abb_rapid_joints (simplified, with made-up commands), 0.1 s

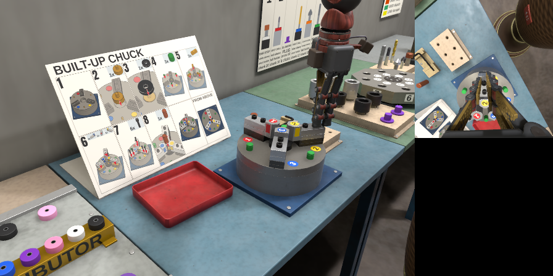R joints -20 -2 38 112 -1 32 -52, 426 140 152, 1 -1 -100, -95 30 -1, 12. Torso joints 205. Camera -93 780 507, 75 -47 -47, -53 -85 1
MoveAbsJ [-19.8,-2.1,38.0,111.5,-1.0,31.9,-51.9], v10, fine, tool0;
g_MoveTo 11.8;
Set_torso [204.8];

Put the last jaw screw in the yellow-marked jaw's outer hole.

MoveAbsJ [-19.9,-1.9,38.0,111.4,-0.2,32.2,-29.2], v20, fine, tool0;
g_MoveTo 27.1;
